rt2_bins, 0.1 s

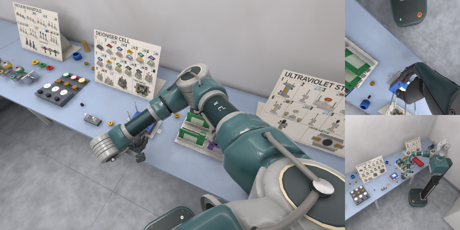R 453 -70 112, 60 -72 -35, -26 24 -94, 23, tips 15 28 124, 24 66 125, 6 66 125, -10 40 66, -21 39 60. Base. Head -27 55. Camera 118 -35 717, 51 -26 -82, -45 -89 0

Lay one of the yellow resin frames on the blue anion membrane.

0 120 121 136 139 136 127 194 128 128 128 128 128 128 128 128 128 128 128 128 128 128 128 128 128 128 128 128
